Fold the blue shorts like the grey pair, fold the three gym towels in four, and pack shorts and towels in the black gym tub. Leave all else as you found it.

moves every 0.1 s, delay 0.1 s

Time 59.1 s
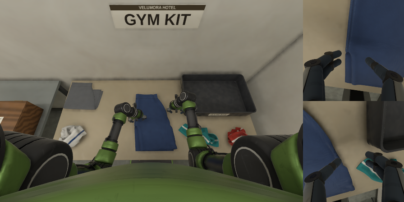C564 R550723340519598501598481501058t500462646i512537647m488537647e558650254 L478725325497600502600503505057t500538645i512463647m488463646e446650240 E500564

R496500495499487498500 L496500497501514504500
R495500495499485498500 L495500497501516504500
R495500495499484498500 L494500497501517504500
R494500495499483498500 L494500497501518505500
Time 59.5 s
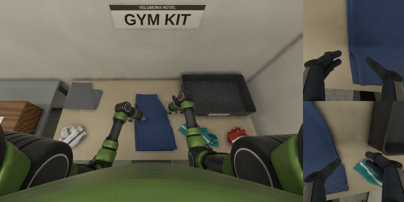C564 R549723338522598504596478517058t500462646i512537647m488537647e558650254 L476725324492600504599508488057t500538645i512463647m488463646e446650241 E500564

R494500495499482499500 L495500498501519505500
R493501494499481499500 L495500498501520504500
R493501494499481499500 L495500499501521504500
R492501494499481499500 L496500499501521503500
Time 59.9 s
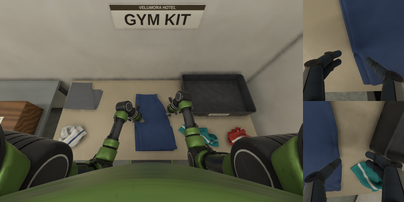C564 R547724337522597507590477537058t500462646i512537647m488537647e558650255 L474726324489599508593513466057t500538645i512463647m488463646e447650242 E500564

R492501495499481500500 L497500499501520503500
R492501495499482500500 L497501499500519503500
R491501496499482500500 L498501499500519503500
R491501496499483500500 L498501500500518502500
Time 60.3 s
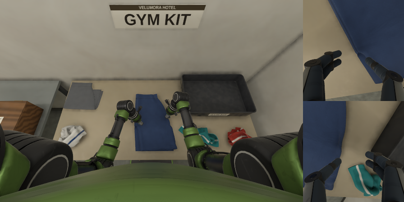C564 R544724335520597511579477556058t500462646i512537647m488537647e557650255 L473726324487598512582517445057t500538645i512463647m488463646e447650244 E500564

R492502496498483500500 L499500500500518502500
R492502496498484501500 L499501501499517501500
R491502496498485501500 L500501501499516501500
R491502496499485501500 L500502501499515501500
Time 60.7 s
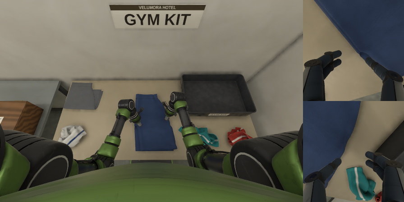C564 R541725335518598513567479572058t500462646i512537647m488537647e557650256 L472726324488598514568518429057t500538645i512463647m488463646e447650246 E500564

R492502496499486501500 L500501501499515501500
R492502496499486501500 L500501501499514501500
R492503497498487501500 L501502501499514500500
R492503497498487501500 L501503501498513500500
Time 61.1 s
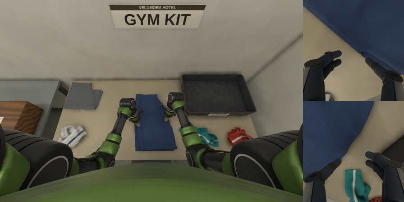C564 R538726333514598514554480582058t500462646i512537647m488537647e557650257 L472727325490598515554518418057t500538645i512463647m488463646e448650249 E500564

R492503497498488501500 L502503501498513500500
R492503497498488502500 L502502502498512500500
R492503497498488502500 L502502501499511499500
R493503497498489502500 L502503501498511499500
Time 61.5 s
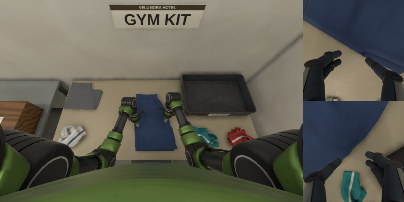C564 R535727333510599514541483590058t500462646i512537647m488537647e556650259 L473728326492599514541516410057t500538645i512463647m488463646e449650252 E500564

R493504496498489501500 L501503501498510499500
R494504496498490501500 L502503502498510500500
R494504497498490501500 L502503502499510500500
R494504497498491502500 L502504501498509500500
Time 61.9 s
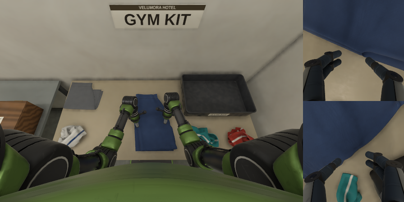C564 R533729332508599513531486594058t500462646i512537647m488537647e555650260 L474729326495599513531514406057t500538645i512463647m488463646e450650255 E500564

R494504498498492502500 L502504501498509499500
R494504497498492501500 L502504502498508499500
R495504497498492501500 L502504502498508499500
R495504497498493501500 L502504501498507499500
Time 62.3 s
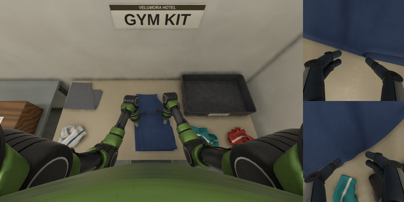C564 R531730331504599511521488597058t500462646i512537647m488537647e554649262 L474731327497599511521512403057t500538645i512463647m488463646e451650258 E500564

R495505497498493501500 L502504501498507499500
R496505497498494501500 L502504501498506499500
R496505497498494501500 L502505501498506499500
R497505497497494501500 L501505501497505500500
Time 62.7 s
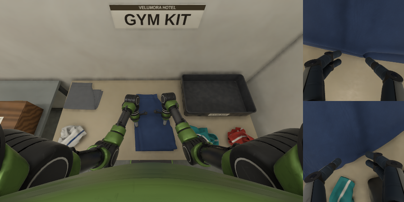C564 R529732330502600508512491599058t500462646i512537647m488537647e554649264 L475732328499600508512509401057t500538645i512463647m488463646e451650260 E500564

R497505497497494501500 L502505501497505500500
R498506497497495501500 L501505501497505500500
R498505497498496501500 L501505500498505499500
R498505497498496501500 L501505500498504499500
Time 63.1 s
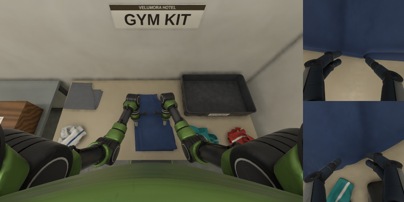C564 R528734329501600505506495600058t500462646i512537647m488537647e553648266 L476735328499600505506505400057t500538645i512463647m488463646e453649264 E500564

R499505496497496500500 L501505499498504499500
R499505496497496500500 L501505499497503500500
R500505496497497500500 L501505499497503500500
R500506497498498500500 L500505499497502500500
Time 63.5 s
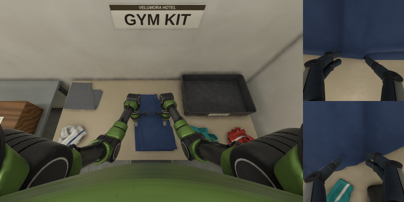C564 R528736329500600502502498600058t500462646i512537647m488537647e552648268 L476736328500600502502502400057t500538645i512463647m488463646e453648267 E500564

R500507498498499500500 L500506499
R500509498499499500500 L500509499499501500500
R500511498 L500511499
R500512498 L500512499
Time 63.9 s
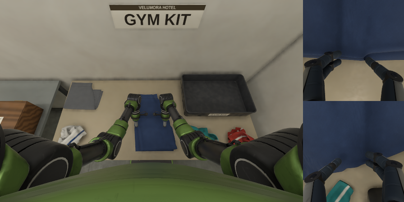C564 R528739328500600500499500600058t500462646i512537647m488537647e551647270 L476739328500600500500500400057t500538645i512463647m488463646e454648270 E500564

R500512499 L500511499
R500510500 L500510499
R500509500 L500509499
R501507499 L500508499501499500500
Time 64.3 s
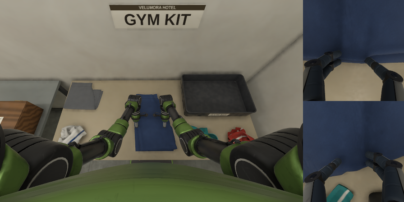C564 R528743328500600500499500600058t500462646i512537647m488537647e550647273 L476743328500600500500500400057t500538645i512463647m488463646e455647272 E500564

R501506499 L500506499
R500503499
hold
hold
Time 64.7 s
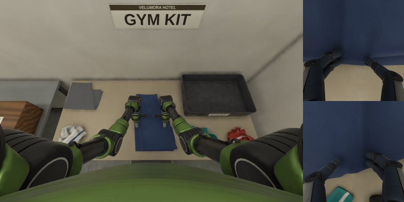C564 R528745328500600500499500600058t500462646i512537647m488537647e550646274 L476745328500600500500500400057t500538645i512463647m488463646e455647273 E500564

hold
R500502499501501500500 L501502499
R499504499 L501504499
R499506499 L502506499
R498506499 L502506499500501500500
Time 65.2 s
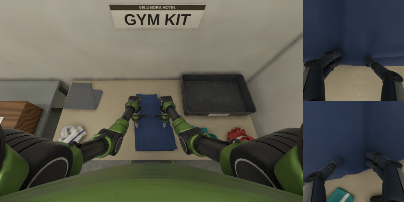C564 R528746328500600500500500600058t500462646i512537647m488537647e550646274 L476746328500600500500500400057t500538645i512463647m488463646e455647273 E500564

R499504499 L501505498
hold
hold
hold
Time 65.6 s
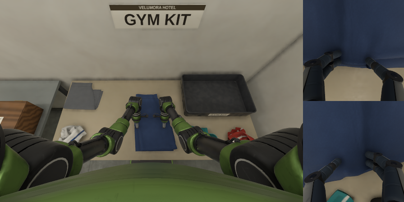C564 R527748328500600500500500600058t500462646i512537647m488537647e549646275 L477748328500600500500500400058t500538645i512463647m488463646e456646275 E500564

R500501499i500501500
L500501499
R500502499 L500502499t500501501
hold
Rt500501500
Lm500500501
hold
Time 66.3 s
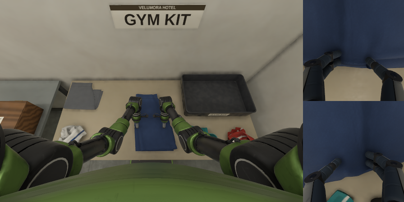C564 R527748328500600501500499600058t500462646i512537647m488537647e549646276 L477748328500600501500501400058t500538646i512463647m488463646e456646275 E500564

R500502499i500501500 L500502499
hold
hold
Lt500501500
Rt500500499 L500502499499500500500
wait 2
Rt500501500i500502500 L500502498t500500499
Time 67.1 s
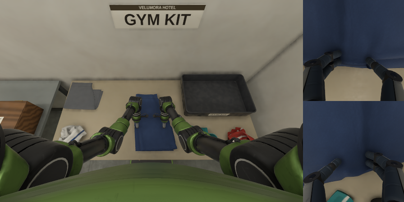C564 R527748328500600501500499600058t500462645i512537646m488537647e549646276 L477748328500600501500501400058t500538646i512463647m488463647e456646276 E500564

Rt500505501i500496500m500495500 Lt500495499i500505500m500505500
Ri500495500 Lt500495500
Lt500495500
Rt500505500i500495500m500495500 L500501498t500495500i500505500m500505500
Rt500505500i500495500m500495500 Lt500495500i500505500m500505500
Rt500505500m500495500 L500502498t500495500i500505500
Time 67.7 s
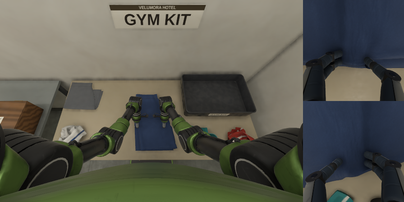C564 R527748328500600501500499600051t500465646i512533646m488533647e549646276 L477748328500600501500501400050t500533645i512466647m488466646e456646275 E500564

Rt500505500i500495500m500495500 Lt500495500i500505500m500505500
Rt500505500m500495500 Lt500495500i500505500
Rt500505500i500495500m500495500 Lt500495500i500505500m500504500
Rt500505500m500495500 Lt500495500i500505500m500504500
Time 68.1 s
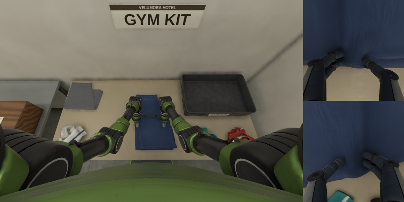C564 R527748328500600501500499600043t500469646i512529646m488529647e549646276 L477748328500600501500501400041t500528645i512470647m488470646e456646275 E500564

Rt500505500i500496500m500495500 Lt500495500i500505500m500504500
Rt500505500i500496500m500495500 Lt500495500i500505500m500504501
Rt500505500i500496500m500495500 Lt500495500i500505500m500504501
Rt500505500i500496500m500495500 Lt500495500i500505500m500504501
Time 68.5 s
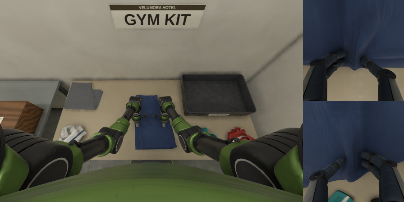C564 R527748328500600500500500600035t500473646i512526646m488524647e549646276 L477748328500600500500500400033t500524646i512473647m488473646e456646276 E500564

Rt500505500i500496500m500495500 Lt500495500i500505500m500505500
Rt500505500i500496500m500495500 Lt500494500i500506500m500505500
Rt500505500i500496500m500495500 Lt500494500i500506500m500505500
Rt500505500i500496500m500495500 Lt500494500i500506500m500505500
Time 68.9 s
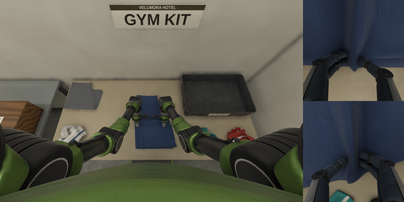C564 R527748328500600500500500600027t500477646i512522646m488520647e549646276 L477748328500600500500500400024t500519646i512477647m488477647e456646276 E500564

Rt500505500i500496501m500495500 Lt500494499i500506499m500505500
Rt500506500i500496501m500494500 L499502498t500493499i500506499m500505500
Rt500506500i500495500m500494500 Lt500493499i500506499m500505500
Rt500506500i500494500m500494500 Lt500499500i500506500m500505500
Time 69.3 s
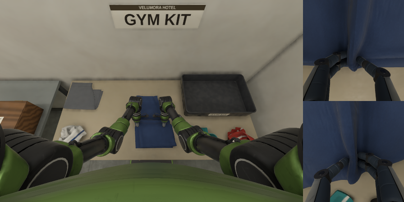C564 R527748328500600500500500600018t500482646i512518647m488516647e549646276 L477748328500600500500500400016t500514646i512481647m488480647e456646276 E500564

Rt500506500i500494500m500494500 Li500506500m500506500
Rt500506500i500494500m500493500 Li500506499
Rt500501499i500493499m500493499 Lt500499499i500507499m500506499
Ri500493499m500497499 Li500507499m500507499
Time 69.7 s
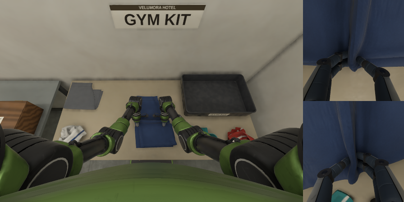C564 R527748329500600501500499600009t500486647i512513648m488512648e549646276 L477748329500600500500500400014t500514646i512484647m488483647e456646276 E500564

R501502498i500492499 Li500507499m500502499
Ri500493499 Lt500493497i500506497m500505498
Rt500507497i500494497m500493497 Lt500481491i500515493m500513494
Rt500519492i500486493m500484493 Lt500471484i500523489m500522490
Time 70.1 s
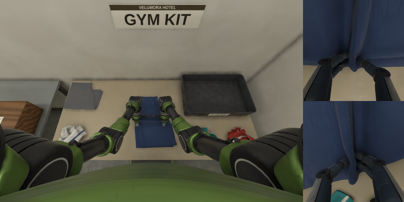C564 R527748328500600501500499600009t500484646i512509648m488510647e549646276 L477748328500600500500500400010t500513645i512487647m488486646e456646275 E500564

R501503497t500529483i500478487m500476487 Lt500471482i500524488m500523489
Rt500531481i500476486m500474486
Rt500530482 Lt500474484
Rt500529483i500477487 Lm500521490
hold
R501502499 L500502499
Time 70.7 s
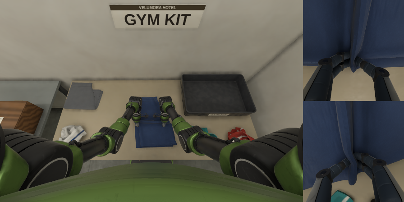C564 R527748328500600501500499600004t500487644i512508646m488509646e549646276 L477748328500600500500500400003t500509643i512489646m488489645e456646276 E500564

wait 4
R501503498
hold
hold
hold
R501497499 L499497499
R501491499 L499491499501500500500
R501481499501500500500 L499481499
R501471499503500500500 L499472499503500501500i500522489
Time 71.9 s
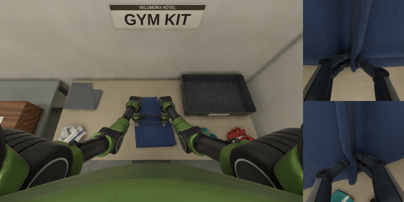C564 R527747328500600500500500600004t500487644i512508646m488508646e550646275 L477747328500600500500500400002t500509643i512490645m488489645e456646275 E500564

R501465499506500500500 L499466499506500501500
R501463500510500500500 L499464500510500500500
R501464502512500500500 L499463501512500500500
R500464503513500500500 L499464503513500500500
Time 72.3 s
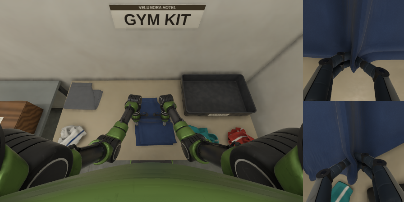C564 R527737328500600506500494600004t500487644i512508646m488508646e552649265 L477737328500600506500506400002t500509643i512490645m488489645e453649265 E500564

R500465505513500500500 L499464504513500500500
R500465505514500500500 L500465506514500500500
R501465506514500500500 L500465506514500500500
R501466506514500500500 L500467507514499500500
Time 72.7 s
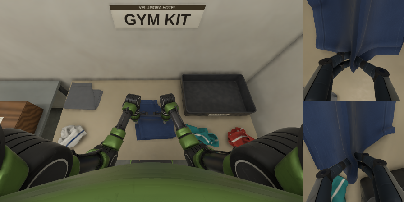C564 R527726330500598520500480598004t500487644i512508646m488508646e556650256 L477726330500598520500520402002t500509643i512490645m488489645e450650255 E500564

R501472506511500500500 L499472506512500500500
R501479504509500500500 L499479504509500501500
R500488503 L500488502
R500495501 L500495501
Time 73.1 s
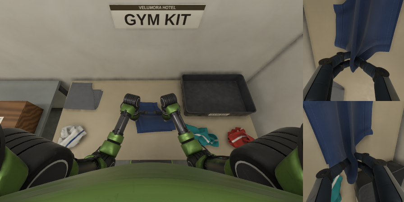C564 R527714333500594535500465594004t500488644i512509646m488509647e558651249 L477714333500593535500535407002t500508643i512490646m488489645e448651249 E500564

L500499500501500500500
L499500500
hold
hold
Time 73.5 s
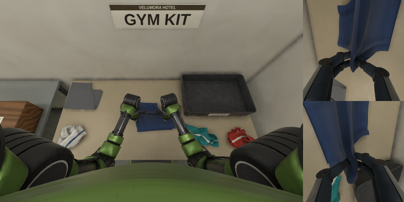C564 R527713334500593537500463593004t500488643i512509646m488509647e558650248 L477713333500593537500537407002t500508643i512490646m488489645e448650247 E500564

hold
hold
hold
R501496501501500500500 L500496501501500500500
R500492502502500500500 L500492502502500500500
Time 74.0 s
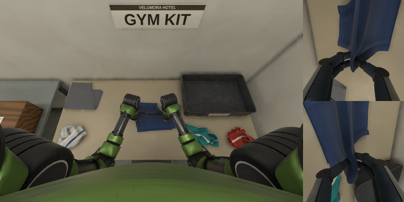C564 R527713334500593537500463593004t500488643i512509646m488509647e558651248 L477713333500593538500538407002t500508643i512490646m488489645e448651248 E500564

R500486504504500500500 L500486504504500500500
R500481506506500500500 L500481506506500500500
R500475509508500500500 L500475510508500500500
R500471512509500500500 L500470512509500500500
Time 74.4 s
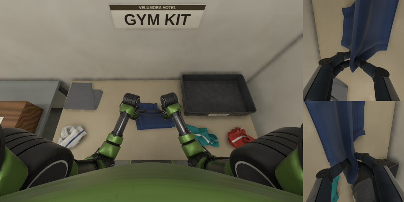C564 R527709335500591541500459591003t500488643i512509646m488509647e558650248 L477709335500591541500541409002t500508643i512489646m488489645e447650247 E500564

R500468514510500500500i500476487 L499468515510499500500
R500466516511500500500 L499466516510499500500
R500466518511500500500 L499467518510500500500
R500466520511500500500 L500467520510500500500
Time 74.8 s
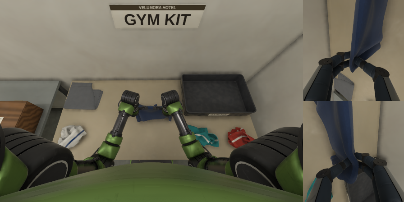C564 R527699340500586551500449586003t500488643i512509646m488509647e559651247 L477699340500586551501551414002t500508643i512489646m488489645e447650246 E500564

R500467522510500500500 L500467522510500500500
R500468523510500500500 L500467523510500500500
R500469524509500500500 L500468524510500500500
R500470525509500500500 L499470525510500501500
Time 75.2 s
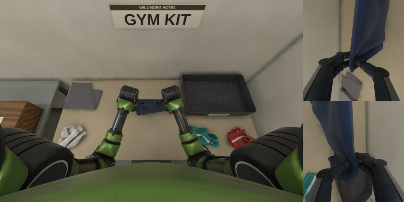C564 R527687348500580561500439580003t500489643i512509646m488509647e558650249 L477687348500580560501560420002t500508642i512489646m488489645e448650249 E500564

R500471526509500500500 L499471526510500501500
R500473526509500500500t500527485 L499472527509500500500
R500473527508500500500 L499474527507500500500
R501475528506500499500 L500475529506500500500
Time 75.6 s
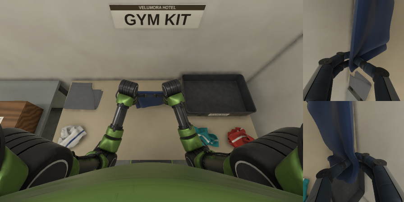C564 R527677357500573568500432573003t500489643i512509647m488509647e556650255 L477677357500573569500569427002t500508642i512489646m488489645e450650254 E500564

R501476530505500500500 L500476530505500500500
R500477531505500500500 L500477531504500500500
R500478531504500500500 L499478531504500500500
R500480530504500500500 L499480530504500500500
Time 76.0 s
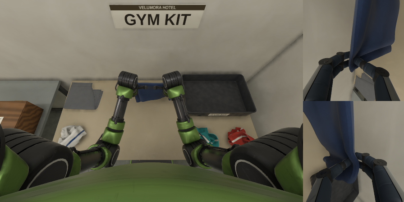C564 R527669368500568573500427568003t500489643i512509647m488509647e553649263 L477669368500568573500573432002t500508642i512489646m488489645e452649262 E500564

R501483527504500500500 L499483527504500500500
R500486524 L499486523
R500489518503500500500 L499489518502500500500
R500492513 L500492513502500500500
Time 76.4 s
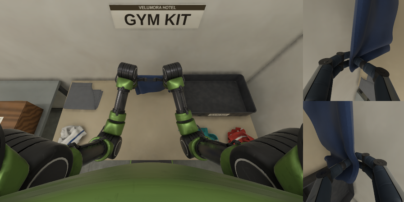C564 R527663378500565576500424565003t500489643i512510647m488509647e551647271 L477663378500566576500576434002t500508642i512489646m488488645e455647271 E500564

L500495507
R501497502
hold
hold
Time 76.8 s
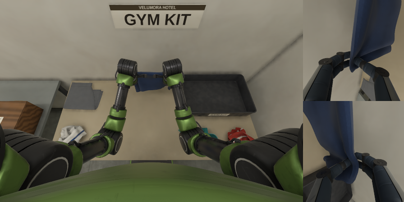C564 R527662381500565576500424565003t500489643i512510647m488509647e550646274 L477661382500564576500576436002t500508642i512489646m488488645e455646274 E500564

hold
hold
hold
hold
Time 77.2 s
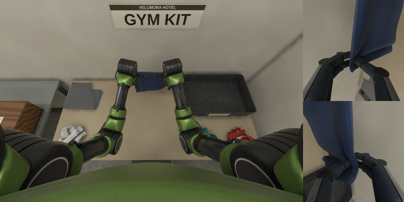C564 R527661382500564576500424564003t500489643i512510647m488509647e550646274 L477661382500564577500577436002t500508642i512489646m488488645e455646274 E500564

hold
hold
hold
hold
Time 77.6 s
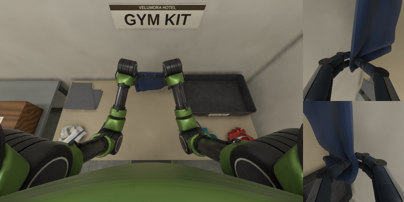C564 R527661382500564576500424564003t500489643i512510647m488509647e550646274 L477661382500564577500577436002t500508642i512489646m488488645e455646274 E500564

hold
hold
hold
hold
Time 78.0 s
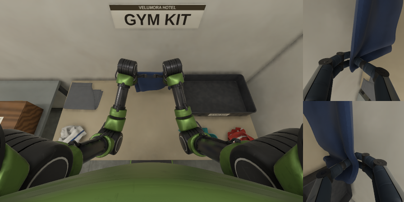C564 R527661382500564576500424564003t500489643i512510647m488509647e550646274 L477661382500564577500577436002t500508642i512489646m488488645e455646274 E500564

hold
hold
hold
hold
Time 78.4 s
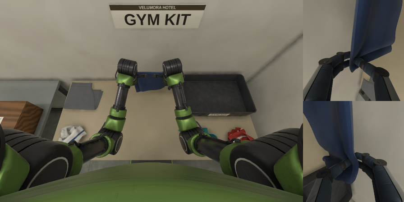C564 R527661382500564576500424564003t500489643i512510647m488509647e550646274 L477661382500564577500577436002t500508642i512489646m488488645e455646274 E500564

hold
hold
hold
hold
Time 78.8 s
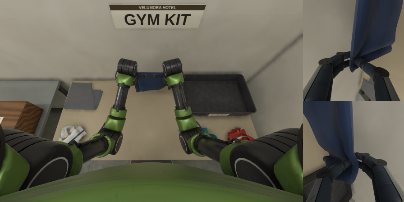C564 R527661382500564576500424564003t500489643i512510647m488509647e550646274 L477661382500564577500577436002t500508642i512489646m488488645e455646274 E500564

hold
hold
hold
hold
